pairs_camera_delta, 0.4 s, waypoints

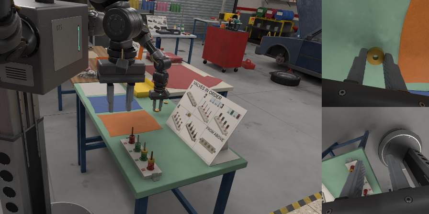R -108 -2 671, -11 91 41, -93 6 -37, 36. L -24 13 1579, -11 91 41, -93 5 -36, 27. Base. Camera 697, 11 -91 -41

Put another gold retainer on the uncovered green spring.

R: position x=+1 y=+0 z=+0 rotation rx=+0.0 ry=-0.5 rz=-0.2 | L: position x=-3 y=-29 z=-59 rotation rx=+0.0 ry=+0.4 rz=+0.2 grip=-26 | base forward=+0 left=+0 turn_left=+0.1
